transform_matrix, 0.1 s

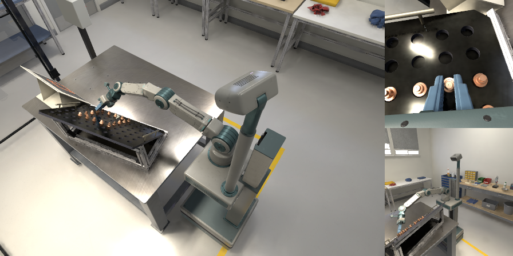R 882 186 135, 51 61 -61, 10 -74 -66, 15. Base. Camera -199 626 1284, 35 -47 -81, -81 -59 -1
matrix: 0.856 0.097 0.507 0.882 -0.276 -0.744 0.608 0.186 0.437 -0.661 -0.610 0.135; gripper: 0.015
base: 0.000 0.000 0.000

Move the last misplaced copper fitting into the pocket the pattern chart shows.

matrix: 0.896 0.092 0.433 0.886 -0.227 -0.744 0.629 0.188 0.380 -0.662 -0.646 0.131; gripper: 0.000
